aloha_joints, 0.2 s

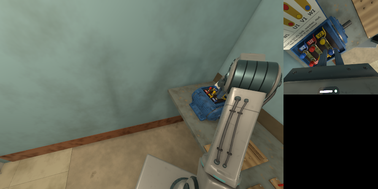R joints -3 40 -20 78 13 65 65, 648 -98 222, 0 -1 -100, -99 -11 0, 21. Torso joints 546. Base. Camera -2 181 750, 64 26 -73, 38 -92 0
[-0.051, 0.691, -0.349, 1.355, 0.235, 1.138, 1.135, 0.19, 0.546, 0.000, 0.000, 0.000]

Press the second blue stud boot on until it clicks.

[-0.052, 0.680, -0.351, 1.339, 0.231, 1.164, 1.139, 0.19, 0.546, 0.000, 0.000, 0.000]
